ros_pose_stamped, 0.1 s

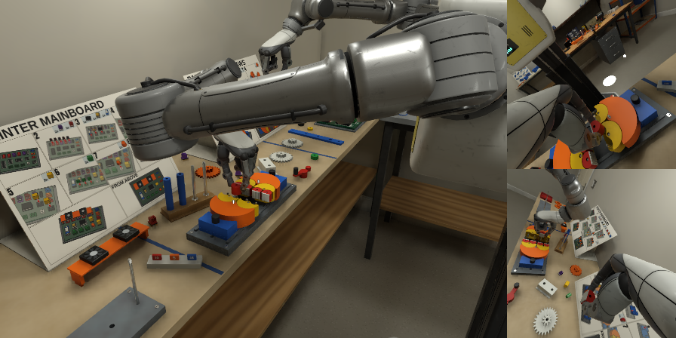R 594 -268 253, 0 0 -100, 58 82 0, 11, tips 15 31 134, 17 68 135, 7 49 68, -11 46 61. L 498 87 91, -1 0 -100, 100 -5 -1, 10, tips 15 -32 134, 16 -68 136, 7 -49 69, -11 -46 61. Base. Camera 44 745 533, 47 -76 -45, -85 -52 0
right_pose: {position: {x: 0.5937, y: -0.2682, z: 0.2529}, orientation: {x: -0.302, y: -0.953, z: 0.001, w: 0.001}}
right_gripper: {position: 0.0109}
right_thumb: {thumb_x: 0.0154, thumb_y: 0.0310, thumb_z: 0.1337}
right_index: {index_x: 0.0167, index_y: 0.0676, index_z: 0.1351}
right_middle: {middle_x: 0.0075, middle_y: 0.0487, middle_z: 0.0683}
right_ring: {ring_x: -0.0108, ring_y: 0.0455, ring_z: 0.0609}
left_pose: {position: {x: 0.4975, y: 0.0872, z: 0.0907}, orientation: {x: -0.725, y: -0.688, z: 0.004, w: 0.006}}
left_gripper: {position: 0.0104}
left_thumb: {thumb_x: 0.0154, thumb_y: -0.0315, thumb_z: 0.1341}
left_index: {index_x: 0.0164, index_y: -0.0676, index_z: 0.1356}
left_middle: {middle_x: 0.0072, middle_y: -0.0486, middle_z: 0.0690}
left_ring: {ring_x: -0.0107, ring_y: -0.0458, ring_z: 0.0614}
base: {forward: 0.0000, left: 0.0000, turn_left: 0.000}

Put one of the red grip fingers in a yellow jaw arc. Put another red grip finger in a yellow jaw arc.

right_pose: {position: {x: 0.5936, y: -0.2680, z: 0.2530}, orientation: {x: -0.302, y: -0.953, z: 0.002, w: 0.001}}
right_gripper: {position: 0.0000}
right_thumb: {thumb_x: 0.0161, thumb_y: 0.0388, thumb_z: 0.1323}
right_index: {index_x: 0.0176, index_y: 0.0612, index_z: 0.1336}
right_middle: {middle_x: 0.0074, middle_y: 0.0487, middle_z: 0.0682}
right_ring: {ring_x: -0.0108, ring_y: 0.0455, ring_z: 0.0608}
left_pose: {position: {x: 0.4974, y: 0.0862, z: 0.0889}, orientation: {x: -0.730, y: -0.684, z: 0.004, w: 0.007}}
left_gripper: {position: 0.0000}
left_thumb: {thumb_x: 0.0144, thumb_y: -0.0395, thumb_z: 0.1321}
left_index: {index_x: 0.0174, index_y: -0.0591, index_z: 0.1336}
left_middle: {middle_x: 0.0072, middle_y: -0.0487, middle_z: 0.0690}
left_ring: {ring_x: -0.0106, ring_y: -0.0451, ring_z: 0.0613}
